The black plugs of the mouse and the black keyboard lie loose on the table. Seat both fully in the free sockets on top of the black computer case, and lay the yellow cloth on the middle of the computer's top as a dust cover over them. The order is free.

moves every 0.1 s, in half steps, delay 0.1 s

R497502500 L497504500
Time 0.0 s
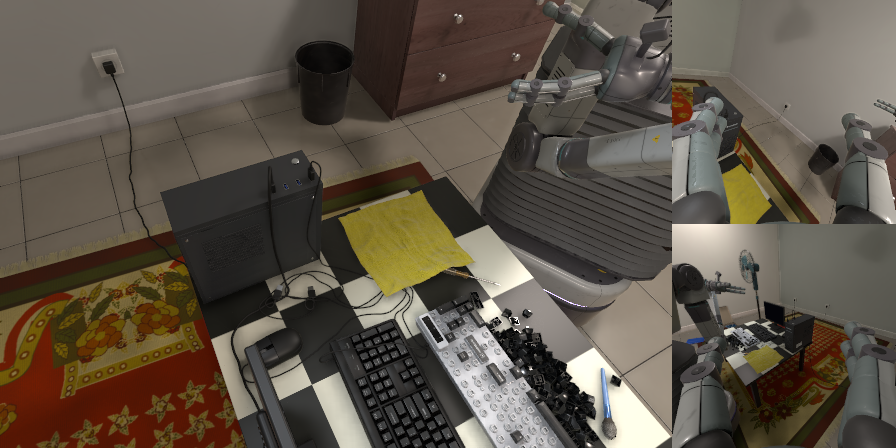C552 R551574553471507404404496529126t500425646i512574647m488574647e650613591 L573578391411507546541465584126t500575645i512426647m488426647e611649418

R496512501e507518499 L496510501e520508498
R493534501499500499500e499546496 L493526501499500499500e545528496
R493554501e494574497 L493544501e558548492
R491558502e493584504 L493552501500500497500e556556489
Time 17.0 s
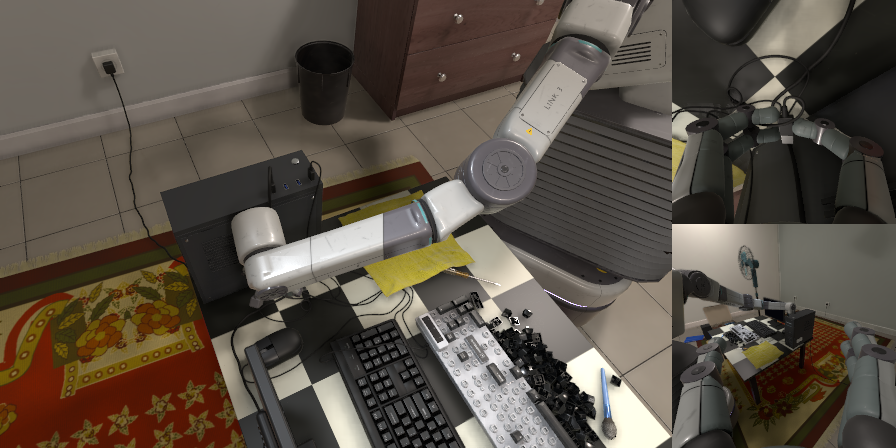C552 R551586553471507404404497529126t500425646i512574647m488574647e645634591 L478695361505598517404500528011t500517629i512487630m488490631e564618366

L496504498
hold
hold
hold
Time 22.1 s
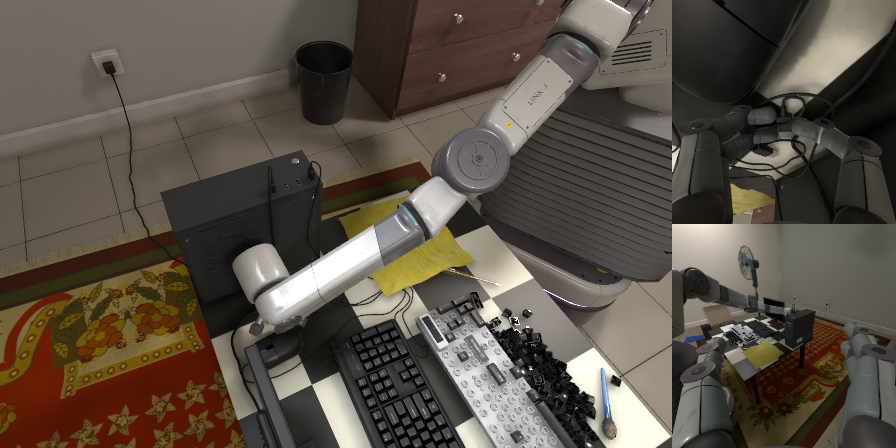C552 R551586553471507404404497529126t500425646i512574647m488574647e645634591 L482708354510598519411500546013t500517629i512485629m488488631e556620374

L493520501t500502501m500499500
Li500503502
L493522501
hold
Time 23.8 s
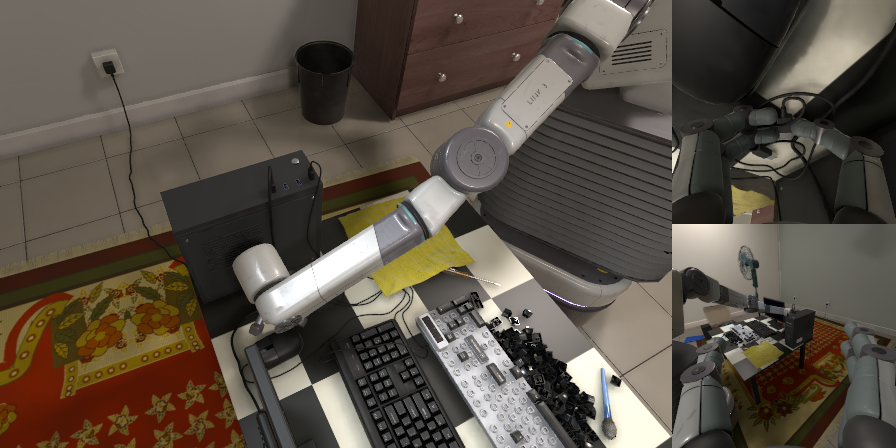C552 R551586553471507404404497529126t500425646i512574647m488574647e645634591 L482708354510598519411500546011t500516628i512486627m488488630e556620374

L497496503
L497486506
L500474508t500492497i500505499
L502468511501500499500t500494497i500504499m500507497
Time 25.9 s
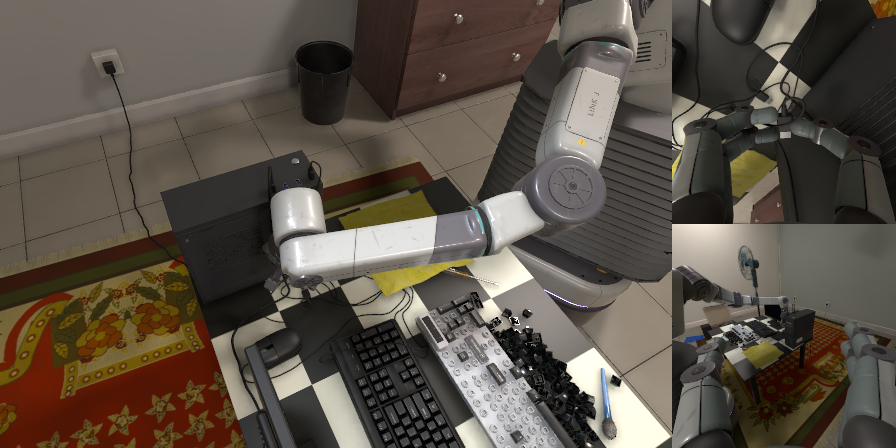C552 R551586553471507404404497529126t500425646i512574647m488574647e645634591 L486679361488597519414480548011t500515630i512486630m488488631e584615353

L503462503499500517500
L503474503498500513500
L499488501500500506500
hold
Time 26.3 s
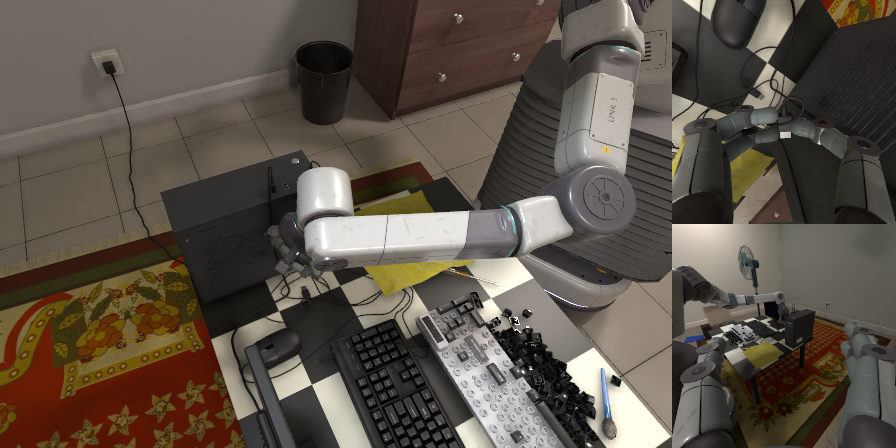C552 R551586553471507404404497529126t500425646i512574647m488574647e645634591 L487669361475595517418470549011t500515630i512486630m488488631e593616351

hold
hold
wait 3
L497506503
hold
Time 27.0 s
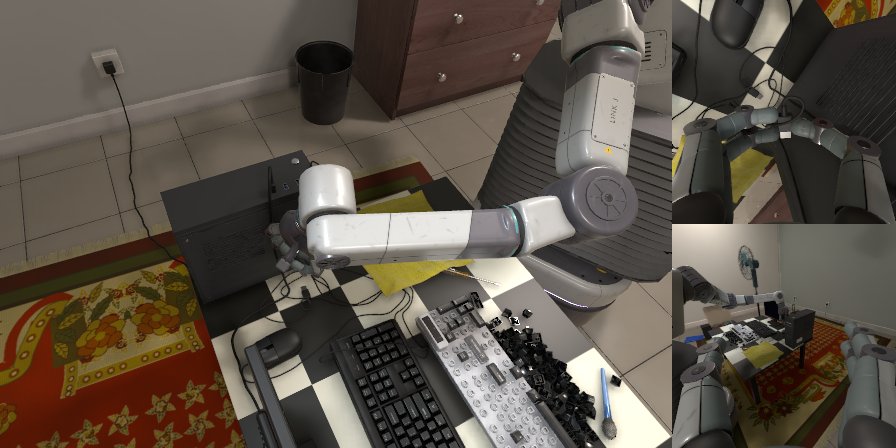C552 R551586553471507404404497529126t500425646i512574647m488574647e645634591 L487669361475595517418469549011t500515630i512486630m488488631e593616351

hold
hold
L501498499497502508500
L506492500491506517500
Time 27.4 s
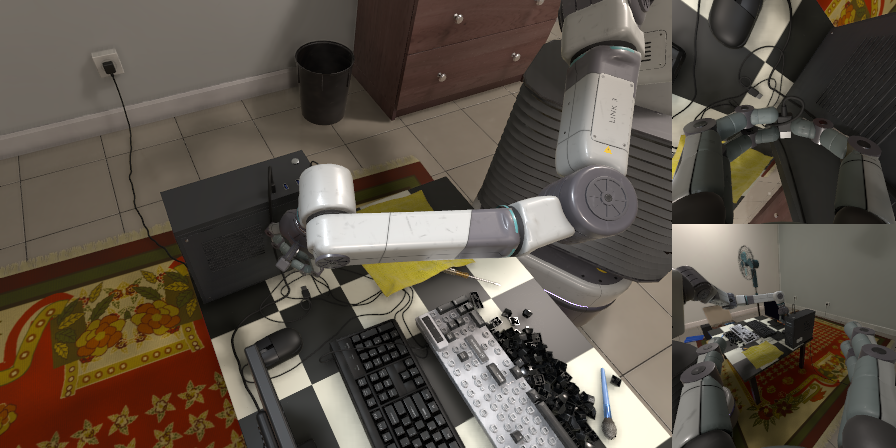C552 R551586553471507404404497529126t500425646i512574647m488574647e645634591 L486669362474595517419469549011t500515630i512486630m488488631e593617351

L508488500488508522500
L507484502486508526500
L508482500485508531500
L508480500483508532500
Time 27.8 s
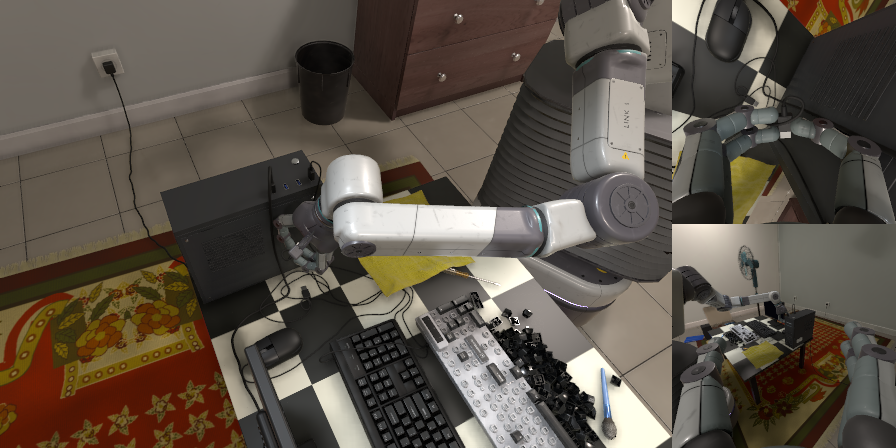C552 R551586553471507404404497529126t500425646i512574647m488574647e645634591 L488665362458590510428460557011t500515630i512486630m488488631e603619351

L508480500483510532500
L510482499485510533500
L510482499485510533500
L508480500483510532500
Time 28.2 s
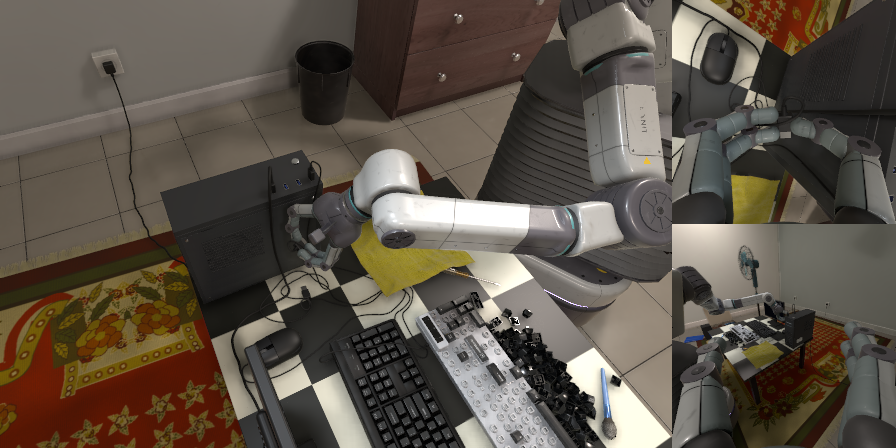C552 R551586553471507404404497529126t500425646i512574647m488574647e645634591 L490660362438578504443452566011t500515630i512486630m488488631e616623353

L508480500483510532500
L508484500483508532500
L510484499485508533500e564522534
L508482500486510532500e558518533
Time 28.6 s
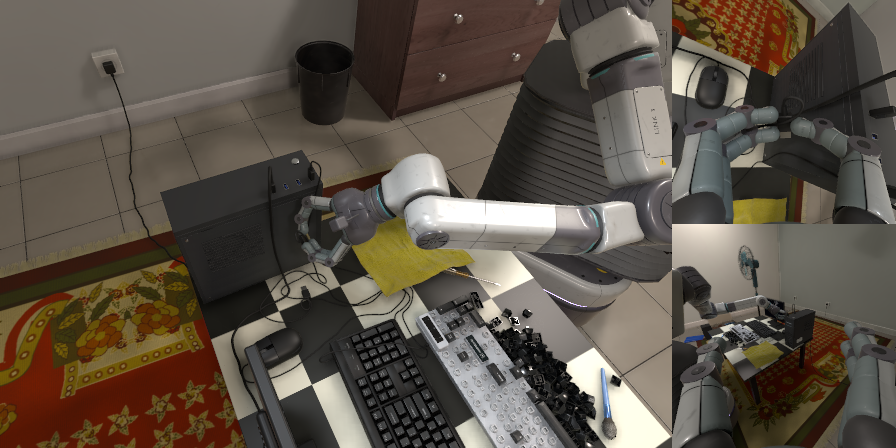C552 R551586553471507404404497529126t500425646i512574647m488574647e645634591 L492654362421562499460449576011t500515630i512486630m488488631e629627358

L507480502486510532500
L506474503489508535500
L503464503496504537500
L500454506501502537500i500505498m500508496
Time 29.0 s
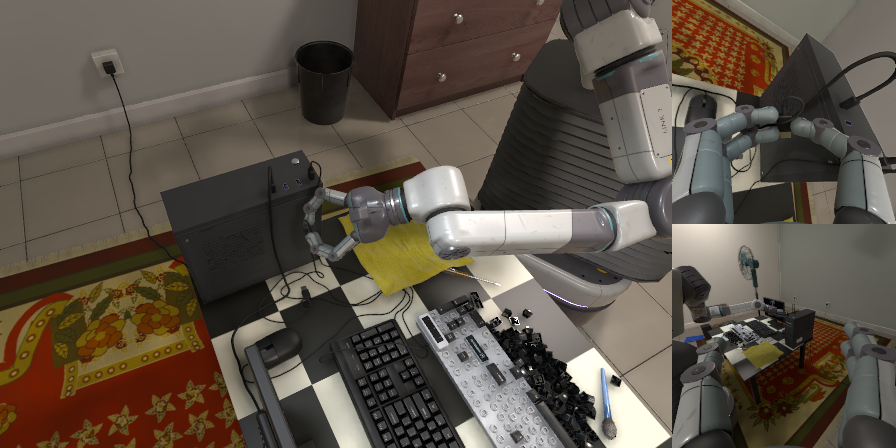C552 R551586553471507404404497529126t500425646i512574647m488574647e645634591 L494648362408540500477449583011t500515630i512486630m488488631e638630363

L495448510507500537500t500493496m500507497
L494444508510498537500t500492495m500508496
L494444508511498536500t500491495i500506498m500509496e510558561
L494444508511498536500t500490494i500507497m500510495e492604609
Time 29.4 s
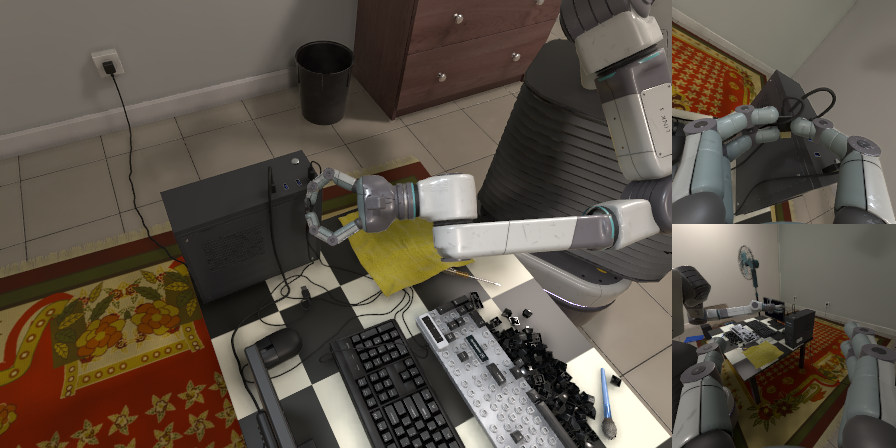C552 R551586553471507404404497529126t500425646i512574647m488574647e645634591 L493635364401515501492441580011t500515630i512487630m488488631e643632367

L491442514507496537500e475612626
L489444518502492534500t500491495i500506498m500509496
L488464519494488520500t500492496i500505498m500508496
L489474521487486507500e522448433
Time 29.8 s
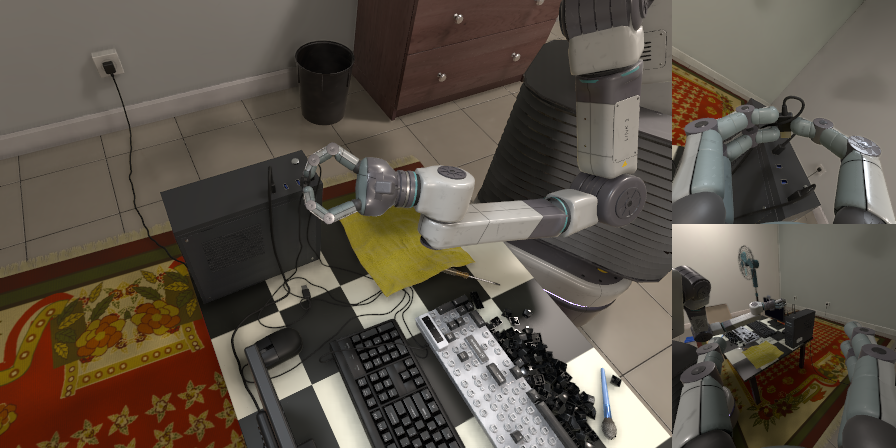C552 R551586553471507404404497529126t500425646i512574647m488574647e645634591 L492622367401491497503437577010t500515630i512487630m488489631e637652388

L491484522483484499500e534378351
L490498528480482494500e511348338
L486518526476476486500e479370375
L486508529474474486500t500491494i500506497m500509495e458416422
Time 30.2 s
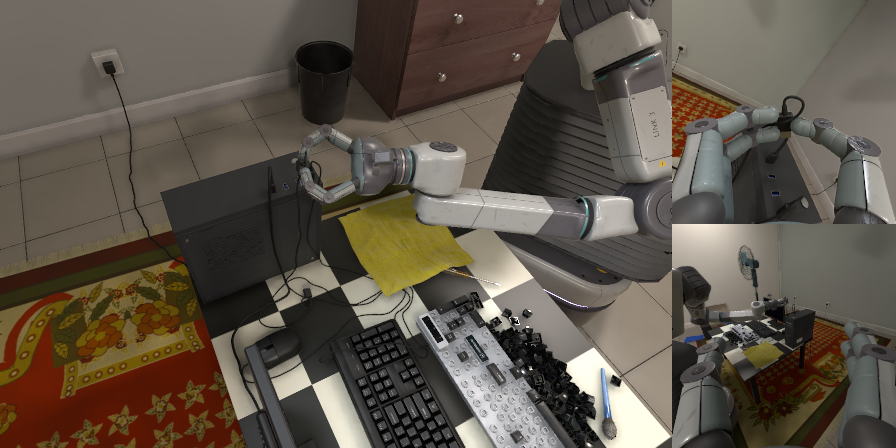C552 R551586553471507405404497529126t500425646i512574647m488574647e645634591 L490619372401491486492448585010t500515630i512487630m488489631e639633366

L486504529474474486500t500490494i500507497m500510495
L486506526475476485500m500509495
L488508522475478482500t500492495i500505498m500508496
L488512517474482478500e442456467
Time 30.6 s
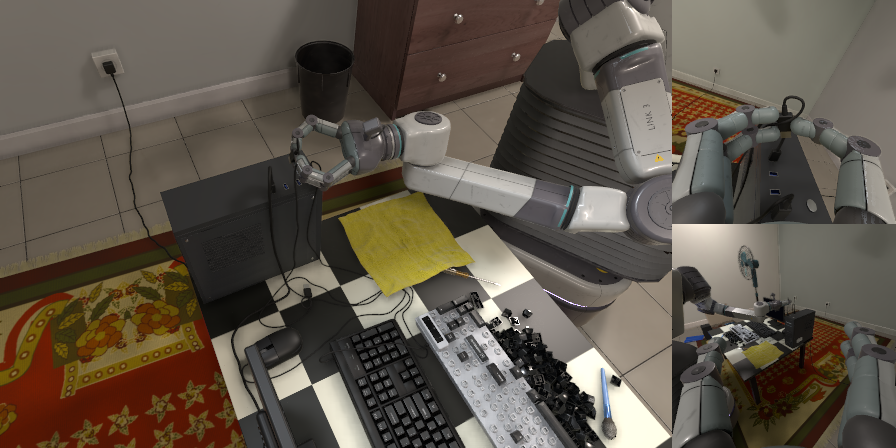C552 R551586553471507404404497529126t500425646i512574647m488574647e645634591 L487620378405497469472467590010t500515630i512487630m488489631e627621353

L487514512475484476500e433440463
L487516512477486475500e429434468
L487518512478486474500t500491495i500506497m500509496e429440476
L488516511480488475500t500492495m500508496e430446486
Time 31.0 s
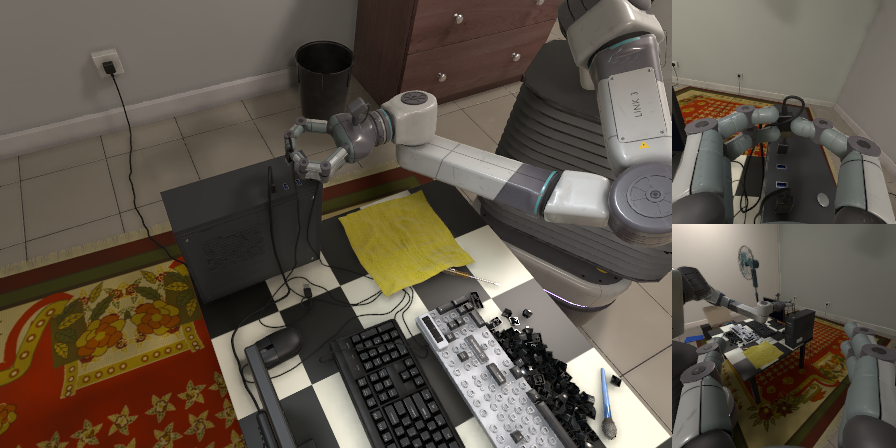C552 R551586553471507404404497529126t500425646i512574647m488574647e645634591 L486623381409507459458490590010t500515630i512487630m488489631e612610346

L490514510482488478500t500491495m500509496e438450489
L491512508487490482500t500492496i500505498m500508496e449462495
L493512507489494485500e462474500
L496506504493496493500e479486501
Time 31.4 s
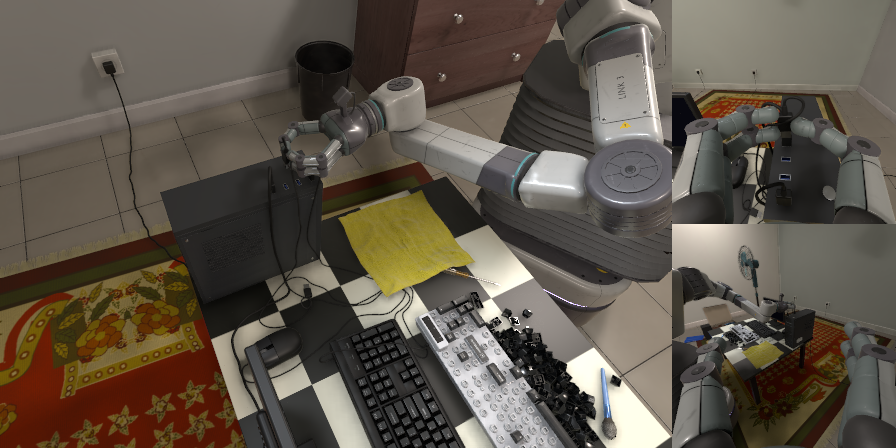C552 R551586553471507404404497529126t500425646i512574647m488574647e645634591 L484625383414515451451507587010t500515630i512487630m488489632e598600344

hold
hold
hold
hold
